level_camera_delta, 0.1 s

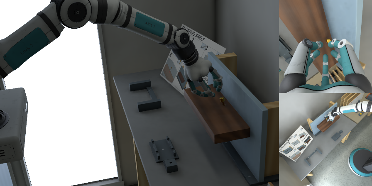R 204 742 1402, 48 87 9, 45 -15 -88, 33, tips 0 -25 147, 24 -8 147, 14 20 146, -14 20 147, -24 -8 146. Base. Camera 1002, -4 46 89, 100 9 0

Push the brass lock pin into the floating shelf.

R519511505500499500492t500505498i493502497m496495498r504495498l506502498 B500500500
